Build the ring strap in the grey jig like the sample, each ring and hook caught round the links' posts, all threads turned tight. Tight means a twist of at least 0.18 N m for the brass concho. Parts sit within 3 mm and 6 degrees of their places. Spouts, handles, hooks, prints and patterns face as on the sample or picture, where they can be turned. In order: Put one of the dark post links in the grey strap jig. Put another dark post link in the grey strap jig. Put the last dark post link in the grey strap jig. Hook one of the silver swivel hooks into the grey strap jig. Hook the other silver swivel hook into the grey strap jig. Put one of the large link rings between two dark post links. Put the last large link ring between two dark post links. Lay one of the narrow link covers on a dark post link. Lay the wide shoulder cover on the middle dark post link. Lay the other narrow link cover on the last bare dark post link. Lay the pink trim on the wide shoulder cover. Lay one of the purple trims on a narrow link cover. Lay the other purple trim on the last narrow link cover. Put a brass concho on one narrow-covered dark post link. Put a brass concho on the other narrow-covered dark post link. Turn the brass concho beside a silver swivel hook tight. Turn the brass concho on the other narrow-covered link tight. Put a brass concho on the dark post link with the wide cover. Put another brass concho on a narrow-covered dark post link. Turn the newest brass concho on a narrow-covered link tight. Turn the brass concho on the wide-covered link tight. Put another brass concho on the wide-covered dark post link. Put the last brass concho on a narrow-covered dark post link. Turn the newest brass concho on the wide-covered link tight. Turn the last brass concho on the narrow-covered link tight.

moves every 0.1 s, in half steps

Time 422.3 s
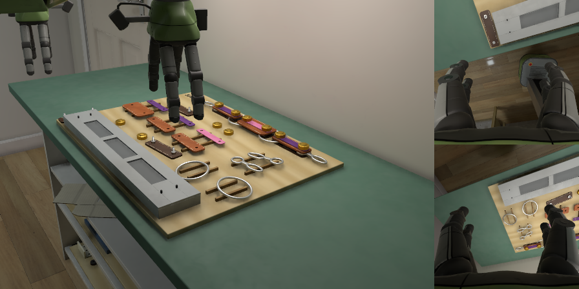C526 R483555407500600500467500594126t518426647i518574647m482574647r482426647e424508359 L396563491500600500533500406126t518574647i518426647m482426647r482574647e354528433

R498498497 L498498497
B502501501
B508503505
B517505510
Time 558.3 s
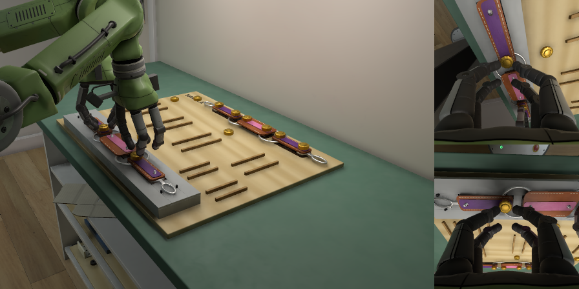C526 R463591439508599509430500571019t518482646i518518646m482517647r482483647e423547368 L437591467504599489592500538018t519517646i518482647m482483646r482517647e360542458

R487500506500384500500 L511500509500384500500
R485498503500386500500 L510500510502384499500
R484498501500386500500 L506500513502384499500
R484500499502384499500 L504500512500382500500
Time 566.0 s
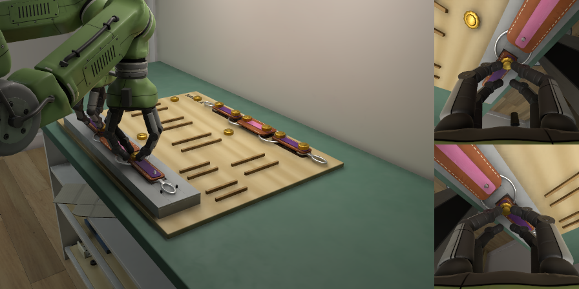C526 R461593432499599488600500494012t518486645i518514646m482513645r482486645e426551374 L432592473489599505461500408012t519514646i518486646m482487645r482514646e362533459

Rt500496502i500505502m500503501r500498501 Lt499504501i500498500r500502500
Rt500499501 Lt500501500
Rt500501499 Lt500499500
Ri500506502m500499500r500501500 Lm500501499
Lm500501500
Ri500506502r500501500 Lm500501500r500499500
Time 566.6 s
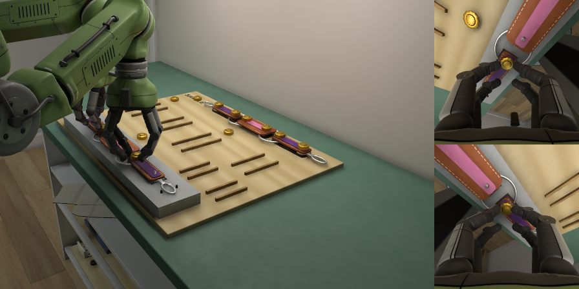C526 R460593432499599488600500494017t519483646i518516646m482518647r482482646e426551374 L432593473489599505460500408019t518518647i518483646m482482646r482518646e362533459

Rm500499500
Rt500501500i500496499m500497499r500503499
R499498498500490500500t499500500i500497499m500499500r500500501 L499498498500490500500
R502494499500468500500m500501500r500499500 L497494495500468500500
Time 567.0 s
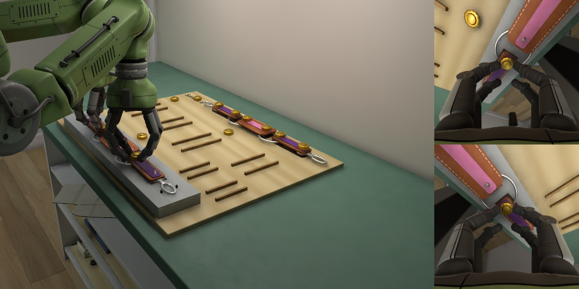C526 R461593432500599488600500499019t518483646i518518647m482516646r482483647e426550374 L432592473489599504465500406019t518518647i518483646m482483647r482517646e362533459

R507490500500438500500 L496492491500438500500
R511492502500406500500 L498494487500408500500
R512496504500386500500 L500498486500386500500
R511500509500378500500 L503500483500378500500
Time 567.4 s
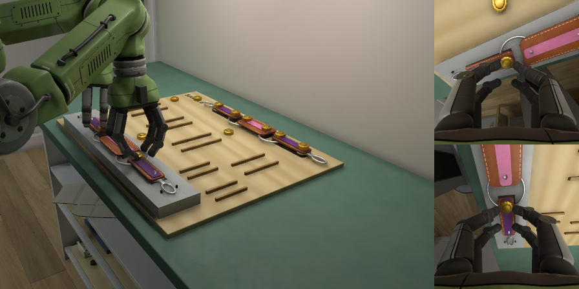C526 R463592433507599490578500563019t518483646i518518647m482518647r482482646e425549373 L432591470489599496532500405018t518517647i518483646m482483647r482517646e363535459

R511500512500376500500 L506500484500376500500
R507498514502376499500 L510500486500376500500
R505498514502376499500 L510500490500376500500
R500500514500378500500 L513500494500376500500
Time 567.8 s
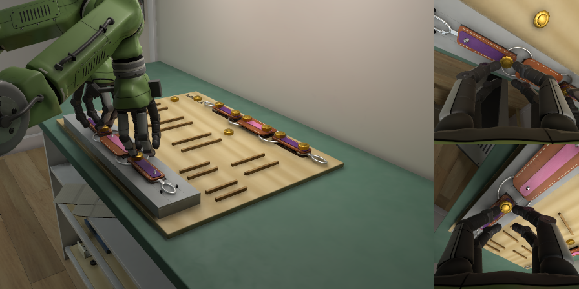C526 R465592436512599500500500600019t518483646i518518647m482518647r482482646e424549370 L434592467496599489594500465018t518517647i518483646m482483647r482517646e362540458

R496500515500378500500 L515500497500376500500
R492500513500376500500 L514500500500376500500
R491500511502376499500 L514498503500376500500
R488500511502376499500 L513498505500376500500
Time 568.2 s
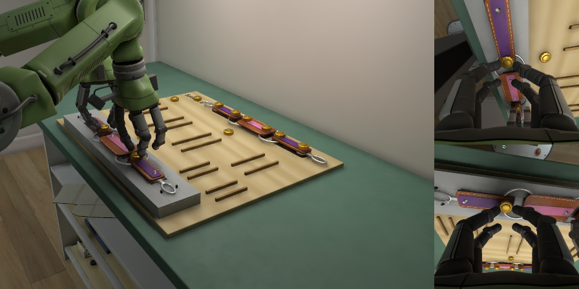C526 R463592439507599510423500564019t518483646i518518647m482518647r482482646e423548368 L437591467506599490586500550018t518517647i518483646m482483647r482517646e360544458

R486498507500376500500 L511500509500374500500
R483498504500376500500 L509500513500374500500
R483500500500376500500 L507500514500376500500
R483500497502376499500 L503500515500376500500
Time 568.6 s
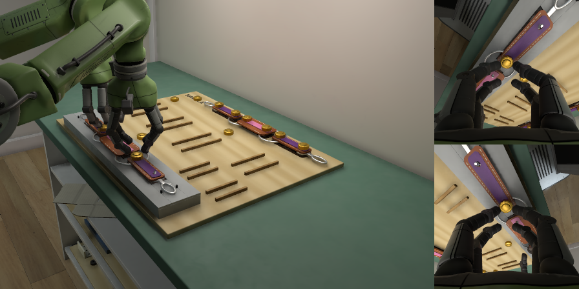C526 R460592440497599512402500480019t518483646i518518647m482518647r482482646e422546368 L440591470512599498515500599018t518517647i518483646m482483647r482517646e359547458

R484500494500376500500 L497500514500376500500
R487498492500376500500 L496500515500376500500
R489498488500376500500 L492500513500374500500
R491500484502374499500 L489498512500374500500
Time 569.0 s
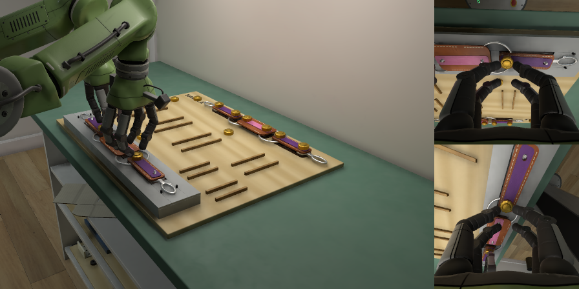C526 R457591438490599507444500417019t518483646i518518647m482518647r482482646e423544370 L439592473510599507442500581018t518517647i518483646m482483647r482517646e359548459

R494500485502374499500 L487498509500376500500
R497500485500374500500 L485500506500376500500
R501500484500376500500 L484500501500376500500
R503502483500376500500 L486502500500376500500
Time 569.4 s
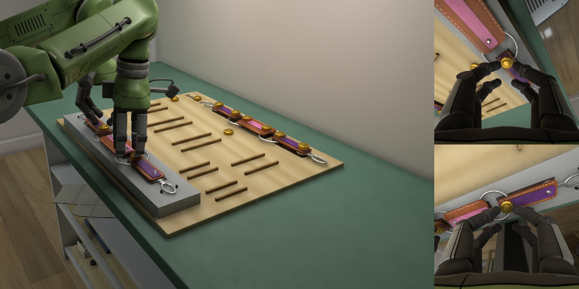C526 R457592434488599495539500408019t518483646i518518647m482518647r482482646e424539372 L435591475500599512400500495018t518517647i518483646m482483647r482517646e361549459

R507502485502376499500 L483504497500376500500
R511504488500376500500 L484504494500376500500
R513504491500386500500 L487504492500386500500
R508504494500408500500 L490504490500408500500
